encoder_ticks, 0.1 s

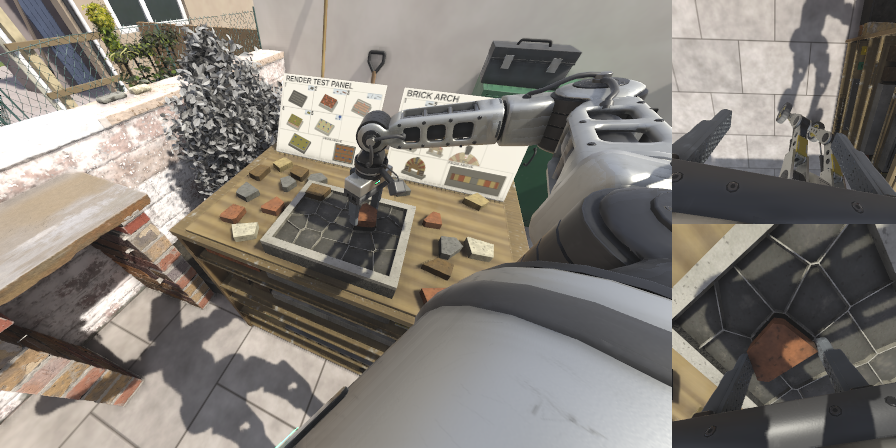R joints 90 74 -103 109 -95 77 29, 389 -356 99, 0 0 -100, -13 99 0, 70. L joints 149 79 -118 107 -71 115 -131, 330 400 359, 0 0 -100, 33 -94 0, 110. Torso joints 445. Base. Head -37 47. Camera 104 -48 498, 54 -41 -73, -60 -80 0
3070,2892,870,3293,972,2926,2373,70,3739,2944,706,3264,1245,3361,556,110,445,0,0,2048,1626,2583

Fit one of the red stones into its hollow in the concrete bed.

3054,2887,865,3287,960,2907,2375,60,3739,2944,706,3264,1244,3361,556,110,445,0,0,2048,1626,2583
